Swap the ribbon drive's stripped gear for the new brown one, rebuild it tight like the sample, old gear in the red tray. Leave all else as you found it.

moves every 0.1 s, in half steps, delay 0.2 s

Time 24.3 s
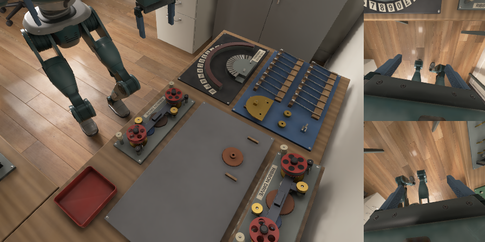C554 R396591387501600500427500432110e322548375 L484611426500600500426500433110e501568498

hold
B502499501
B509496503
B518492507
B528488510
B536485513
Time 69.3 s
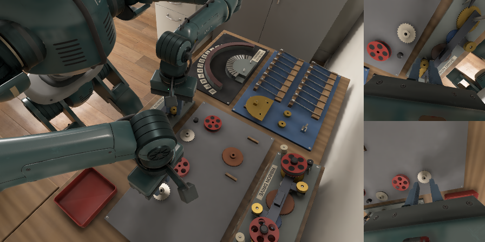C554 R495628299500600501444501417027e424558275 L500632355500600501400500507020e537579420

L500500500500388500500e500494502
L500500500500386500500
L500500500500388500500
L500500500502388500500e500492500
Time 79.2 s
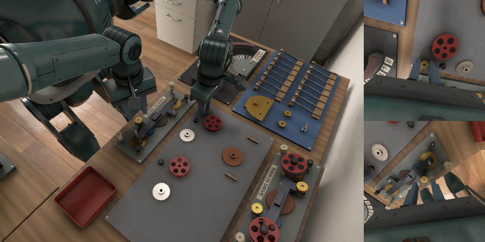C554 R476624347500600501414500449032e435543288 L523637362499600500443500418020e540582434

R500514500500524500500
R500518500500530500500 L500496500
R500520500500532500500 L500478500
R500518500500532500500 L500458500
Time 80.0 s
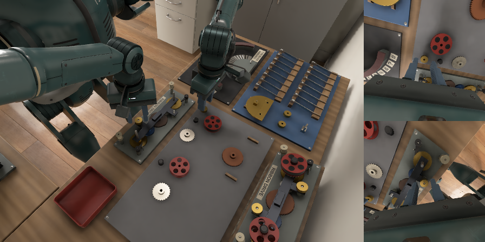C554 R476631347499600501401500483032e437543290 L523629361500600500443500418032e539579434

R500508500
hold
hold
R498500500500500500468
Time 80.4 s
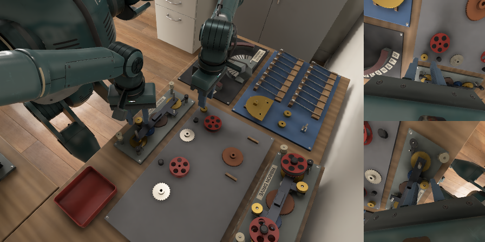C554 R476633347500600501400500490032e438543290 L523627361500600500443500418032e539577434

hold
R500500500
hold
hold
hold
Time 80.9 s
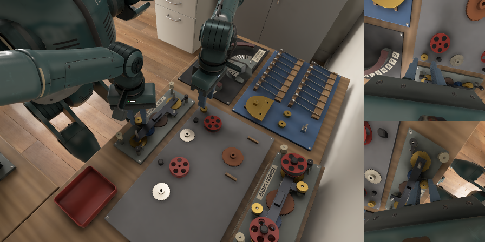C554 R476633347500600501400501490020e438543290 L523627362500600500443500418032e539577434

R500500500500496502500
R500500498500488502500
R500500500500486500500
hold
hold
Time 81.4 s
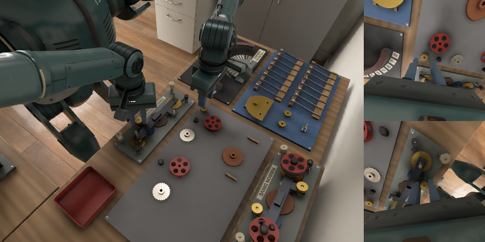C554 R476633347500600501401500485020e438544290 L523627362500600500443500418032e539577434

R500500500500458500500
R498500500500418500500e502518489
R498500500500404500500
R498502500500404500500
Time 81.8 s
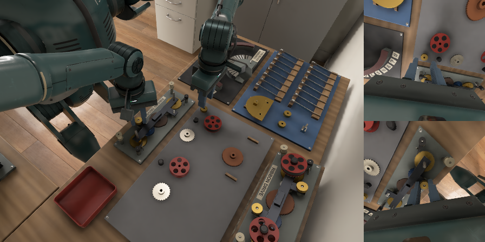C554 R476633347500600501407500464020e438545289 L523627361500600500443500418032e539577434

R498502500500402500500e501518487
R498502500500402502500
R498502500500404502500
R498502500500404502500e502518491
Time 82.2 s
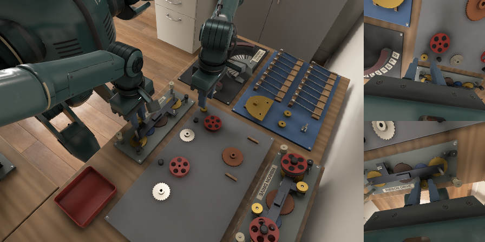C554 R476633347500600501454501411020e439549287 L523627361500600500443500418032e539577434

R498502500500404500500
R498502500500404500500
R498502500500402502500e502518493
R498502500500416502510
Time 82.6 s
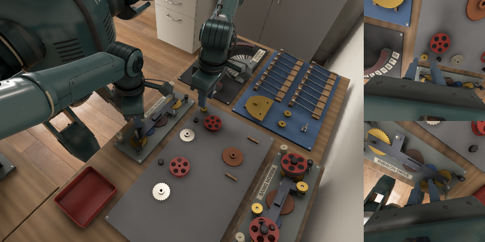C554 R476633347500600501532501405020e439554284 L523627361500600500443500418032e539577434

R498502500500488502507
R500500500500568500500e499488504
R500500500500606500500
R500500500500612500500e498478511
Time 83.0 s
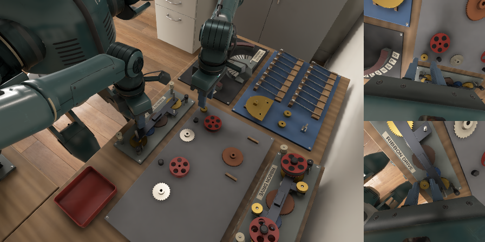C554 R476633347500600501542501409027e439555284 L523627361500600500443500418032e539577434

R500500500500612500500
R502498500500612500500e497476511
R500500500500612500500
R500498500500612500500
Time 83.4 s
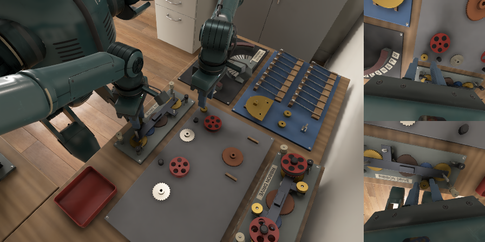C554 R476633347500600501471501404027e439551286 L523627362500600500443500418032e539577434

R500500500500612500500e499474515
R500500500500612500500
R500500500500612500500
R500500498500612500500e497472519
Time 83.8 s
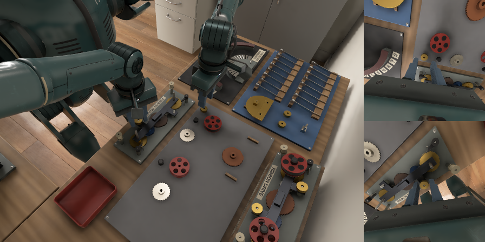C554 R476633347500600501410500457027e438546288 L523627361500600500443500418032e539577434

R500498500500612500500
R500498500500612500500
R500500500500612500500e498468525
R500500500500612500500
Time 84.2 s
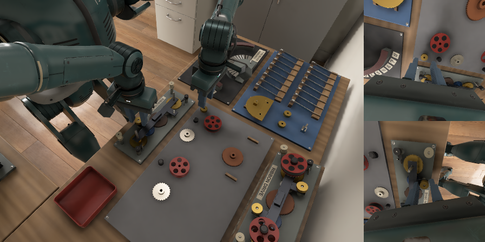C554 R476633347500600501408500538027e438541292 L523627362500600500443500418032e539577434

R500500500500612500500e498466533
R500500500500612500500
R500498500500612500500
R500498500500612502500e498464542
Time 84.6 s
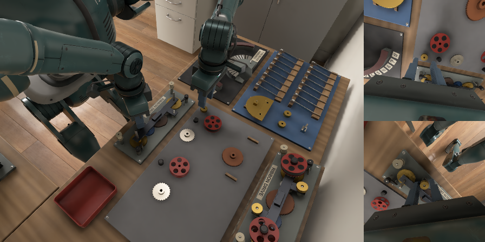C554 R476633347500600501467499594027e437534298 L523627361500600500443500418032e539577434

R500500500500612502500
R502500500500610500500
R502498500500610500500
R500498500500596500487
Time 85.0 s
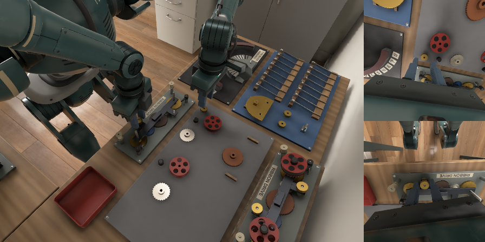C554 R476633347500600501548499588027e437526307 L523627361500600500443500418032e539577434

R500500500500520500500
R500500500500436500500
R500502500500396500500
R500502500500386500500
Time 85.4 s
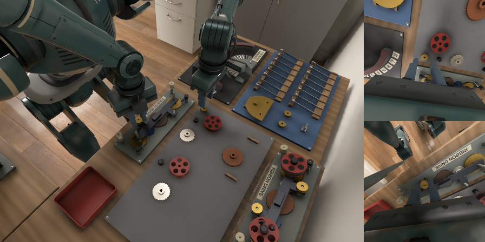C554 R476633347500600501570499572020e437523311 L523627362500600500443500418032e539577434

R500502500500386500500
R500502498500388500500
R500502498500388500500e501534463
R500502498500388500500
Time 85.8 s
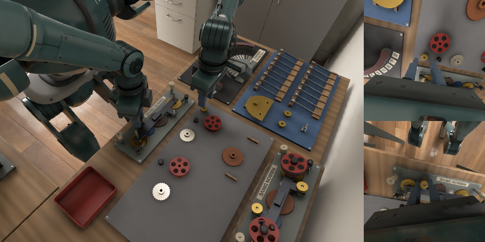C554 R476633347500600501504499600020e437529303 L523627361500600500443500418032e539577434

R500502498500388500500
R500502498500388500500e503532470
R500504498500388500500
R500504498500388500500e503530477
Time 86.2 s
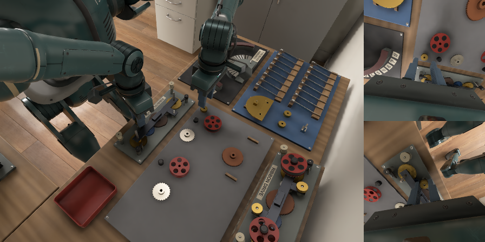C554 R476632347500600501428499570020e438536296 L523627362500600500443500418032e539577434

R500504498500388500500
R500504498500386500500
R500504498500388500500e502526483
R500504498500388500500
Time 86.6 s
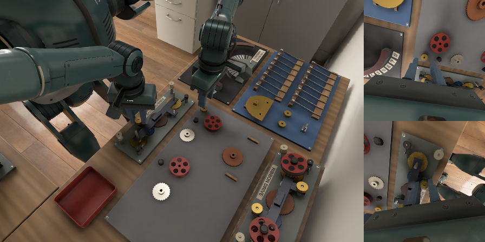C554 R476632347500600501401500483020e438545289 L523627362500600500443500418032e539577434

R500504498500388500500
R500504500500388500500e503524489
R500504500500386500500
R500504500500388500500
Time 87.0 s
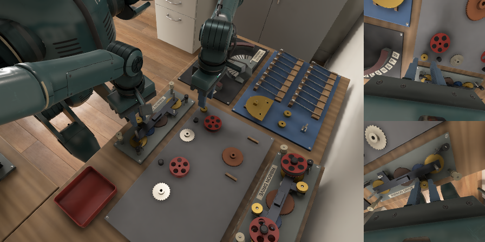C554 R476632347500600501446501416020e438550286 L523627361500600500443500418032e539577434

R500504500500388500500e502520491
R500504500500388500500
R500504500500388500500
R500504500500396500500e503516495
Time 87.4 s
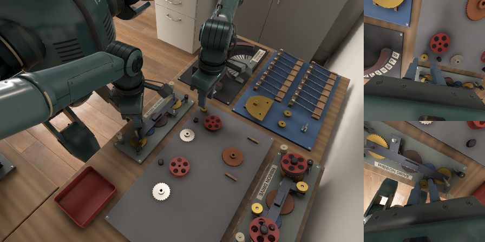C554 R476632347500600501516501401020e439553285 L523627361500600500443500418032e539577434

R500504500500434500500
R500504500500476500500
hold
hold
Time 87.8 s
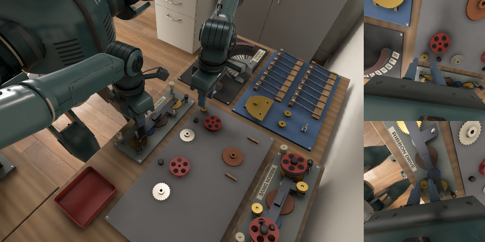C554 R476632347500600501569501428020e439556283 L523627362500600500443500418032e539577434

R500500500500500500500
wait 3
R500502500500548500510
R500504500500594500507
R500504500500610500500e500480510
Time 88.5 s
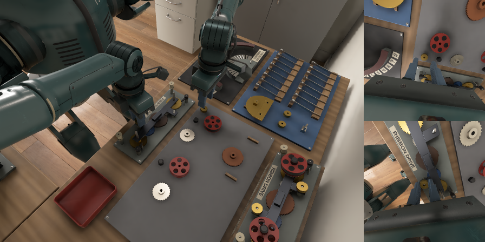C554 R476632347500600501559501420021e439556284 L523627361500600500443500418032e539577434

R500500500500612500500
R500500500500612500500
R500500500500612500500e498478511
R500500500500614500500
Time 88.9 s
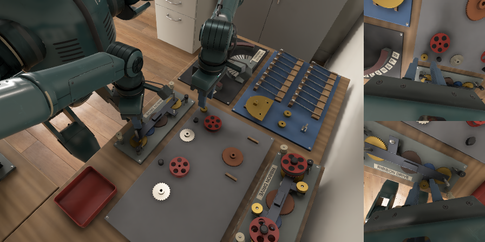C554 R476633347500600501491501400027e439553285 L523627362500600500443500418032e539577434

R500498500500612500500e497474513
R500500500500610500500
R500500500500612500500e498474515
R500500500500614500500
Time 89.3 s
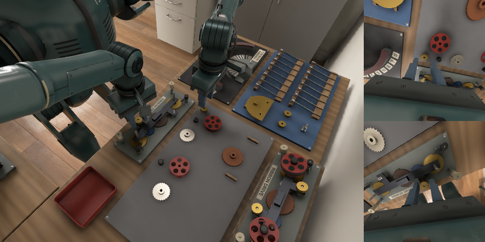C554 R476633347500600501421501439027e438548287 L523627361500600501443500418032e539577434

R500498500500612500500e498472517
R500500500500610500500
R500500500500612500500e497470521
R500500500500612500500
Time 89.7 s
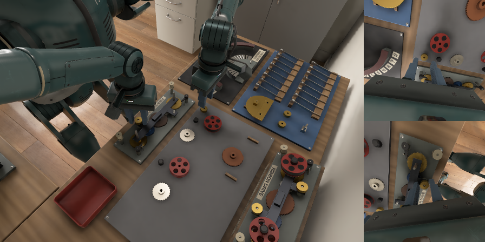C554 R476633347500600501402500518027e438543291 L523627361500600500443500418032e539577434

R500498500500612500500e496466528
R500500500500612500500
R500500500500612500500
R500500500500612500500e496466536
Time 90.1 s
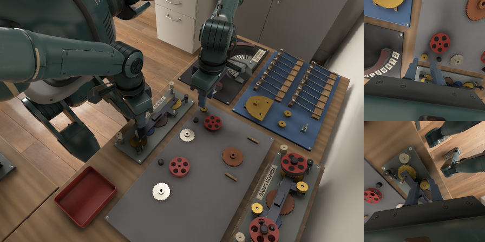C554 R476633347500600501447499585027e438536296 L523627361500600500443500418032e539577434

R500498500500612500500
R500498500500612500500
R500500500500610500500
R500500500500612500500e497464554
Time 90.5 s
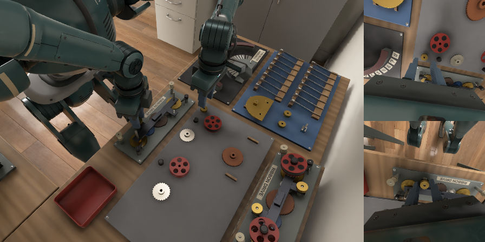C554 R476633347500600501528499596027e437529303 L523627362500600500443500418032e539577434

R500498500500596500487
R500500500500518500500
R500502500500436500500
R500502500500396500500
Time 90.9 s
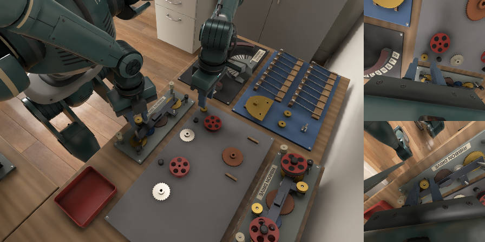C554 R476633347500600501581499559021e436522313 L523627362500600500443500418032e539577434

R500502500500386500500
R500502498500386500500
R500502498500386500500
R500502498500386500500e504536464
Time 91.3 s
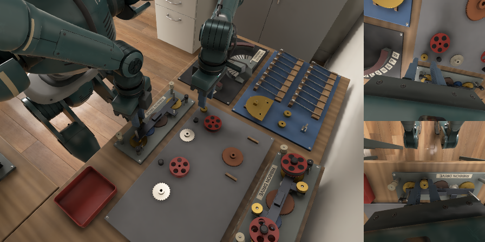C554 R476632347500600501525499597020e437527305 L523627361500600500443500418032e539577434

R500502498500386500500
R500502498500386500500
R500504498500386500500e504534472
R500504498500386500500
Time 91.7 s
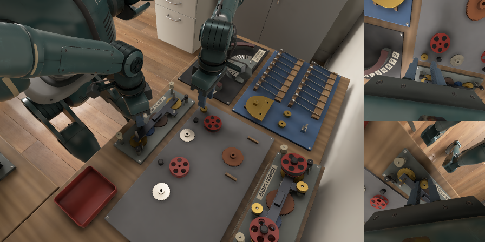C554 R476632347500600501436499577020e437537295 L523627362500600500443500418032e539577434

R500504498500388500500
R500504498500388500500e503530481
R500504498500386500500
R500504498500386500500
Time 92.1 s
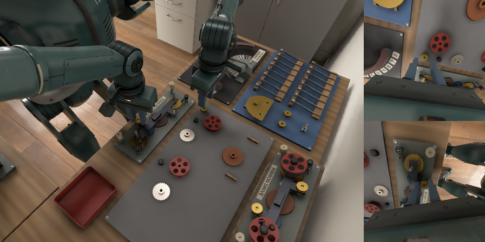C554 R476632347500600501401500515020e438542291 L523627362500600500443500418032e539577434

R500504498500388500500e505526486
R500504500500388500500
R500504500500388500500
R500504500500386500500e503526489
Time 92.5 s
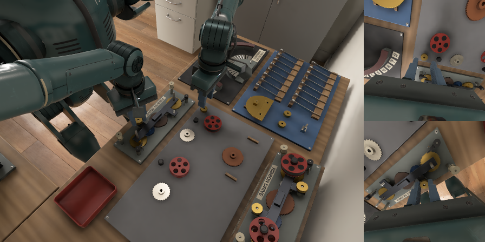C554 R476632347500600501422501437020e438547288 L523627361500600500443500418032e539577434

R500504500500386500500
R500504500500386500500e502520491
R500504500500388500500
R500504500500388500500e502520491
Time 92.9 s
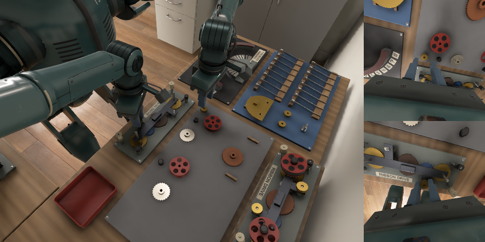C554 R476632347500600501505501400020e439553285 L523627361500600500443500418032e539577434

R500504500500402500510
R500504500500478500507
R500504500500562500500e499490504
R500500500500604500500
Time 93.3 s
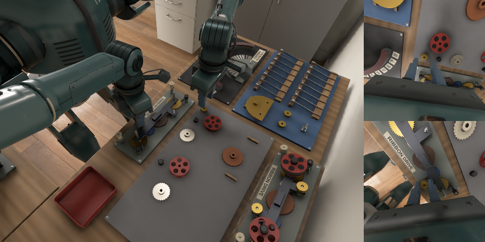C554 R476632347500600501561501421024e439556283 L523627361500600500443500418032e539577434

R500500500500612500500e498478509
R500500500500612500500
R500500500500612500500e498478509
R500500500500612500500
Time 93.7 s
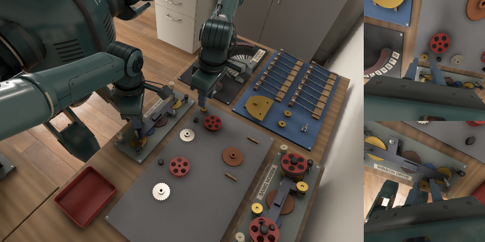C554 R476633347500600501481501402027e439552285 L523627361500600500443500418032e539577434

R500500500500612500500e498476511
R500500500500612500500
R500500500500612500500e498474515
R500500500500612500500
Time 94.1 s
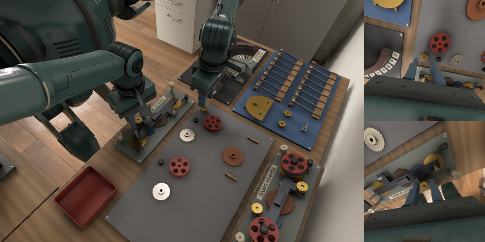C554 R476633347500600501415500448027e439548288 L523627361500600500443500418032e539577434

R500498500500612500500
R500498500500612500500e497470519
R500500500500612500500
R500500500500612500500
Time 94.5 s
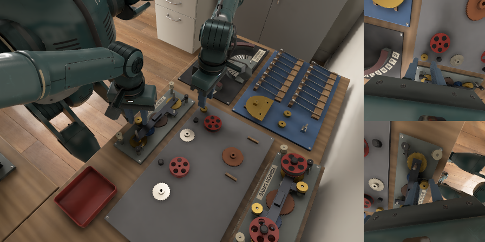C554 R476633347500600501404499528027e438542291 L523627361500600501443500418032e539577434

R500500500500612500500e498468525
R500500500500612500500
R500498500500612500500 L500500500
R500500500500612500500e497464538
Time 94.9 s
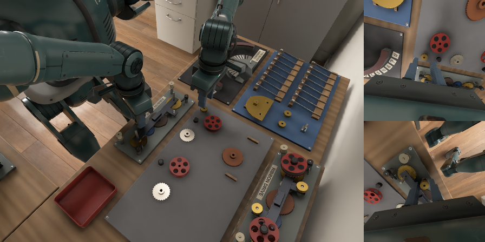C554 R476633347500600501447499585027e438537295 L523627361500600500443500418032e539577434

R500500500500612500500
R500498500500612500500
R500498500500612502500
R500500500500612502500
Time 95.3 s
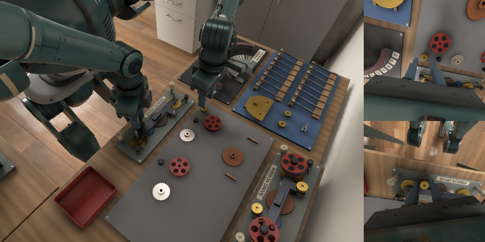C554 R476633347500600501538499593027e437528304 L523627361500600500443500418032e539577434

R502500500500604500500e497466554
R500498500500564500500
R500498500500524500500
hold
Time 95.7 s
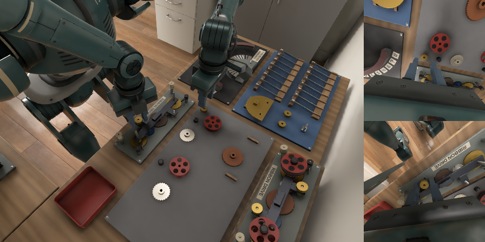C554 R476632347500600501588499547027e436521314 L523627362500600500443500418032e539577434

hold
R500502500500452500487
R500502500500406500500
R500500500500388500500
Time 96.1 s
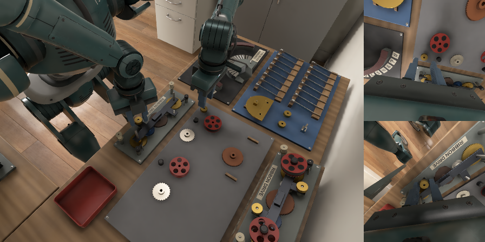C554 R476632347500600501587499549027e436521314 L523627361500600500443500418032e539577434

R500500500500388500500
R500500500500390498500
R500500498500388498500
R500500498500386500500e502534467
